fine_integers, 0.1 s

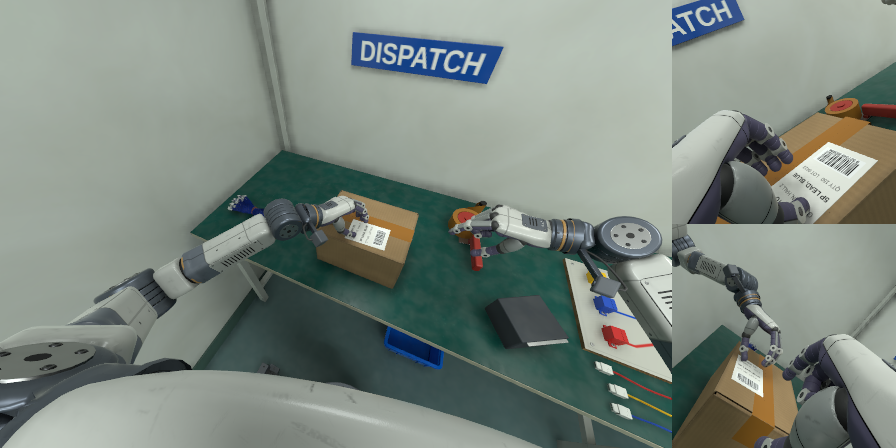R 465 -217 256, 14 56 -82, 20 79 58, 41, tips 15 8 124, 15 85 126, 6 44 74, -10 40 66, -21 39 59. L 528 28 181, 19 -51 -84, -73 49 -47, 36, tips 17 -21 125, 21 -72 125, 4 -72 125, -13 -74 121, -27 -75 109. Base. Camera 124 14 665, 63 12 -77, 19 -98 0
46480,-21683,25592,3572,29038,9182,4132,1538,821,12432,1501,8540,12551,646,4365,7400,-979,4008,6618,-2116,3926,5943,52760,2812,18144,12872,-26696,8803,3613,1714,-2101,12467,2063,-7195,12528,403,-7233,12538,-1263,-7366,12118,-2741,-7524,10917,0,0,0

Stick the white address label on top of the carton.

46607,-21675,25533,3579,29051,9177,4104,1552,831,12435,1504,8561,12551,644,4364,7409,-985,4000,6558,-2176,3946,5925,56171,2551,17639,12890,-26746,8730,4362,814,-1401,12467,2058,-7121,12529,405,-7240,12535,-1264,-7350,12114,-2788,-7535,10942,2,7,0
